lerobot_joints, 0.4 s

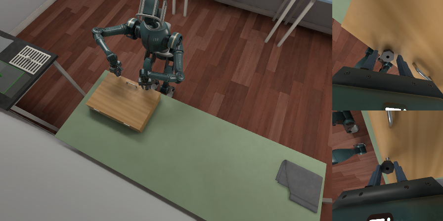R joints 108 37 -100 98 -76 89 -30, 467 -150 954, 0 0 -100, 100 0 0, 34. L joints 75 30 -62 97 80 -112 -91, 470 133 920, -1 -1 -100, 47 -88 0, 53. Torso joints 309. Base. Camera 1111 656 2235, -36 -19 -91, -44 90 -1
{"right_j1.pos": 108.2, "right_j2.pos": 36.9, "right_j3.pos": -100.1, "right_j4.pos": 98.0, "right_j5.pos": -75.6, "right_j6.pos": 88.8, "right_j7.pos": -30.3, "right_grip.pos": 31, "left_j1.pos": 74.9, "left_j2.pos": 30.2, "left_j3.pos": -61.5, "left_j4.pos": 96.7, "left_j5.pos": 79.6, "left_j6.pos": -111.7, "left_j7.pos": -90.7, "left_grip.pos": 48, "t1.pos": 309.2, "forward.pos": 0.0, "left.pos": 0.0, "turn_left.pos": 0.0}

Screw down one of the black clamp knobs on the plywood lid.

{"right_j1.pos": 108.4, "right_j2.pos": 36.9, "right_j3.pos": -100.0, "right_j4.pos": 97.9, "right_j5.pos": -75.5, "right_j6.pos": 89.0, "right_j7.pos": -30.4, "right_grip.pos": 26, "left_j1.pos": 85.8, "left_j2.pos": 31.3, "left_j3.pos": -67.5, "left_j4.pos": 94.8, "left_j5.pos": 88.9, "left_j6.pos": -110.6, "left_j7.pos": -89.2, "left_grip.pos": 48, "t1.pos": 307.1, "forward.pos": 0.0, "left.pos": 0.0, "turn_left.pos": 0.0}
